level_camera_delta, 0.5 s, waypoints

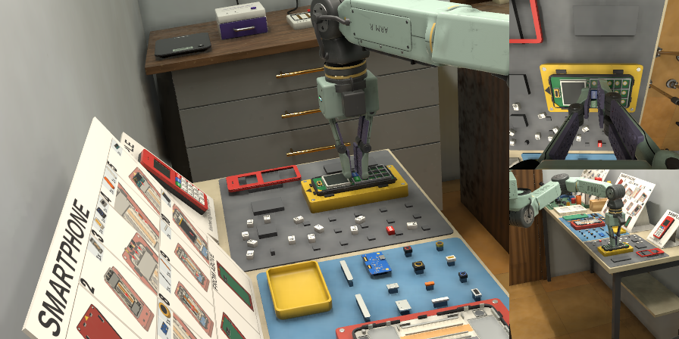R 97 448 1007, -1 100 0, 99 1 11, 10. Base. Camera 1259, -6 39 92, 99 14 0

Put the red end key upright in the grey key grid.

R500493498500500500505 B500500500
